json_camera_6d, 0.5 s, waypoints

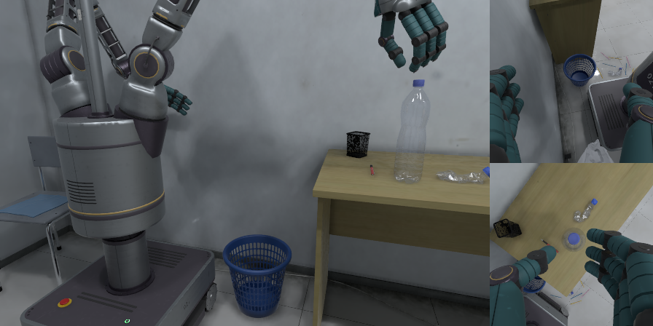R 508 -321 936, 41 83 38, 31 26 -91, 58, tips 0 -45 232, 37 41 235, 0 41 235, -37 41 235. L -380 -267 1559, 72 68 -16, -49 33 -81, 202, tips 0 120 232, 37 -117 234, 0 -117 234, -37 -117 234. Camera 1106, -3 -96 -27
{"right": {"position": [0.508, -0.321, 0.936], "rotation": [0.856, -0.496, 0.145, 0.308, 0.264, -0.914], "gripper": 0.058, "thumb": [0.000, -0.045, 0.232], "index": [0.037, 0.041, 0.235], "middle": [0.000, 0.041, 0.235], "ring": [-0.037, 0.041, 0.235]}, "left": {"position": [-0.380, -0.267, 1.559], "rotation": [0.493, -0.660, -0.567, -0.488, 0.330, -0.808], "gripper": 0.202, "thumb": [0.000, 0.120, 0.232], "index": [0.037, -0.117, 0.234], "middle": [0.000, -0.117, 0.234], "ring": [-0.037, -0.117, 0.234]}}

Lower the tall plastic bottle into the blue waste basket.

{"right": {"position": [0.512, -0.321, 0.932], "rotation": [0.855, -0.500, 0.139, 0.300, 0.256, -0.919], "gripper": 0.058, "thumb": [0.000, -0.045, 0.232], "index": [0.037, 0.042, 0.235], "middle": [0.000, 0.042, 0.235], "ring": [-0.037, 0.042, 0.235]}, "left": {"position": [-0.380, -0.267, 1.559], "rotation": [0.492, -0.660, -0.568, -0.489, 0.330, -0.808], "gripper": 0.202, "thumb": [0.000, 0.120, 0.232], "index": [0.037, -0.117, 0.234], "middle": [0.000, -0.117, 0.234], "ring": [-0.037, -0.117, 0.234]}}
